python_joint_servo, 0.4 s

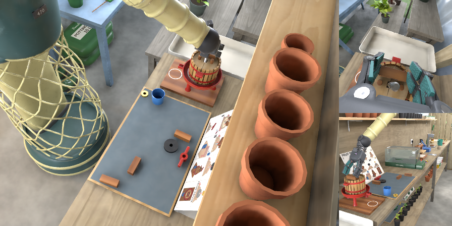R joints 120 -13 34 82 -145 31 -101, 730 344 211, -10 66 -74, 99 15 0, 67. Torso joints 776. Base. Camera 962 -488 1010, -22 49 -84, 86 51 8
arm.servo_j([2.096, -0.223, 0.589, 1.429, -2.537, 0.547, -1.771])
arm.gripper.move(0.067)
torso.move(0.776)
base.move(0.000, 0.000, 0.000)

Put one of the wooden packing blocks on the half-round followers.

arm.servo_j([2.087, -0.225, 0.587, 1.426, -2.536, 0.541, -1.777])
arm.gripper.move(0.057)
